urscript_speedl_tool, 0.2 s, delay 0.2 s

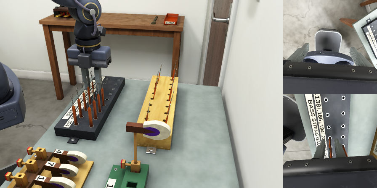R -145 348 655, 0 100 0, 98 0 -18, 24. L -317 132 962, 0 100 0, 63 0 -78, 110. Camera 417, 0 50 87, 100 0 0

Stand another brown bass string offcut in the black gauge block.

speedl(in_tool([0.002, 0.001, -0.153, 0.00, 0.00, 0.00]), a=5) # right
rq_move(199) # right
speedl(in_tool([0.000, 0.000, 0.000, 0.00, 0.00, 0.00]), a=5) # left
rq_move(0) # left
